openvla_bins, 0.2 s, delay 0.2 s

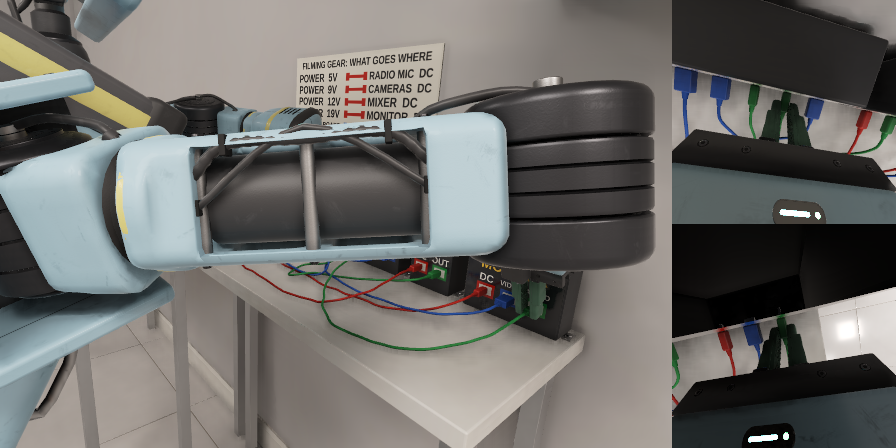R 287 123 619, 23 86 46, 65 22 -73, 11. L 63 45 860, 22 85 48, 66 23 -71, 11. Base. Camera 309, 5 -97 -25

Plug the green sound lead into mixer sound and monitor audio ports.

124 129 125 128 128 128 0 124 128 125 128 128 128 0 128 128 128
